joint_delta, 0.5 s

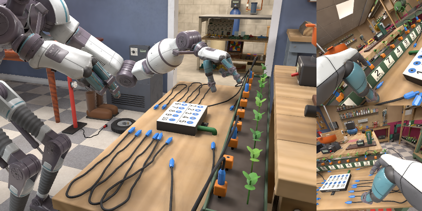R joints 91 81 -49 124 72 -47 75, 703 -293 194, 17 62 -77, 97 -25 1, 50, tips 22 10 154, 21 106 154, 9 55 93. L joints 76 28 -20 94 42 -57 -3, 946 184 97, 44 -17 -88, -79 39 -47, 71, tips 22 4 153, 21 -120 155, 9 -54 93. Torso joints 283. Base. Camera 1084 -857 409, -35 86 -37, 93 37 0

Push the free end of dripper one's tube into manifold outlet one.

R500500500500500500500501t500500500m500500500 L500470544477501416648499t500500500i500500500m500500500 B500500500
